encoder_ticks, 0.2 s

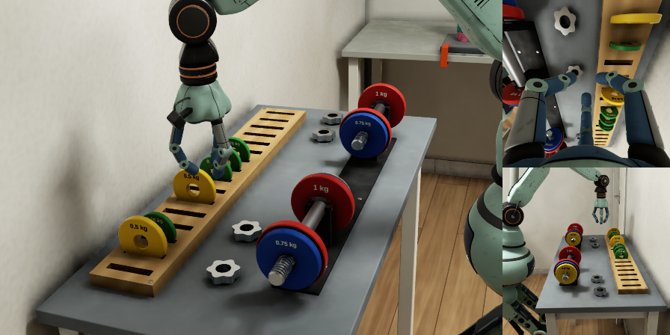R joints -26 25 87 -4 60 59, 468 233 163, -2 0 -100, 86 -51 -1, 34, tips 0 -25 147, 22 13 146, -22 13 147. Torso joints 245. Base. Camera 0 1163 635, 35 -84 -42, -93 -36 -6
1751,2336,3038,2000,2733,2714,34,0,-25,147,22,13,146,-22,13,147,245,0,0,2048

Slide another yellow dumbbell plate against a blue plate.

1741,2393,2953,1996,2758,2902,35,0,-25,147,22,12,147,-22,13,147,245,0,0,2048
